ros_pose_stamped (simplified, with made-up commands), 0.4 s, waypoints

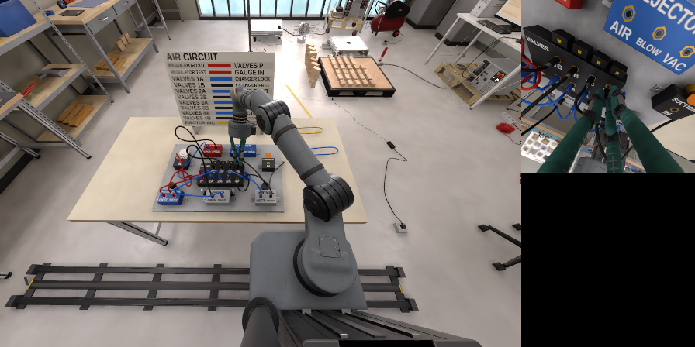R 521 274 73, -43 9 -90, 84 -33 -43, 15. Base. Head 0 57. Camera 10 168 760, 54 0 -84, 0 -100 0
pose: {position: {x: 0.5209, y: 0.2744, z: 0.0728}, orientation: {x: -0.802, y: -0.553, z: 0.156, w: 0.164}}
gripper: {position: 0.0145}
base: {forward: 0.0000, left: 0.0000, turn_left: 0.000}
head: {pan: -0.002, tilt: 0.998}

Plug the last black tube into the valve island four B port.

pose: {position: {x: 0.5210, y: 0.2754, z: 0.0686}, orientation: {x: -0.802, y: -0.553, z: 0.156, w: 0.163}}
gripper: {position: 0.0003}
base: {forward: -0.0001, left: 0.0002, turn_left: 0.000}
